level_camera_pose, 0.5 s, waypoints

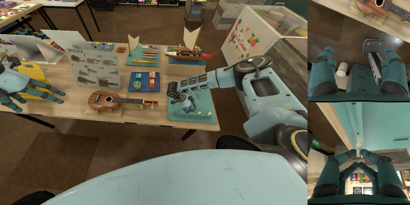R 254 594 325, 67 74 -11, 19 -3 98, 7, tips 19 -12 131, 19 11 131, -19 7 132, -19 -7 132. L -414 315 203, 0 100 0, 97 0 26, 112, tips 19 66 131, 19 -66 131, -19 -66 131, -19 66 131. Base. Head -15 58. Camera 1498, 0 85 53, 100 0 0
R564648331567574489519497598007t500500500i500500500m500500500r500500500 L396579301500600500597500526112t500500500i500500500m500500500r500500500 B500500500 E500500

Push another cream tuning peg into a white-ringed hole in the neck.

R531648330543588519557457570000t500508497i500489496m500489494r500510495 E501500
